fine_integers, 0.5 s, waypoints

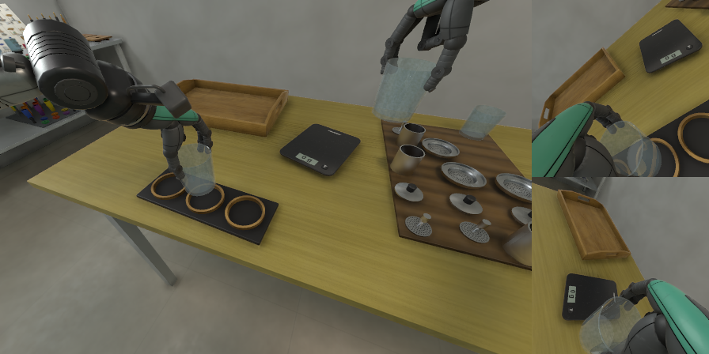R 597 -233 417, 0 0 -100, 94 34 0, 66, tips 16 7 125, 24 89 126, 6 88 125, -10 43 56, -22 42 51. L 557 144 272, 2 0 -100, -94 34 -2, 67, tips 15 -6 124, 24 -88 125, 6 -88 125, -10 -43 56, -22 -42 51. Base. Head 0 24. Camera 240 0 525, 72 0 -69, 0 -100 0
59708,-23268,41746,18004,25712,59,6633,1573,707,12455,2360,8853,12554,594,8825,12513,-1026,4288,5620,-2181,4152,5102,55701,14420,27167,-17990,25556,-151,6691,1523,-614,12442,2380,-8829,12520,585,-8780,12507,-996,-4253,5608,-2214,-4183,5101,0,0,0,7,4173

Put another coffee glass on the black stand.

59652,-23259,41854,18000,25706,72,5174,1619,2506,12356,2270,7845,12553,600,7933,12412,-1040,4317,5605,-2141,4149,5100,55413,14113,26726,-17957,25497,-199,5223,1525,-2548,12329,2225,-8052,12527,586,-7723,12343,-1005,-4267,5600,-2160,-4143,5099,-2,6,4,4,4173
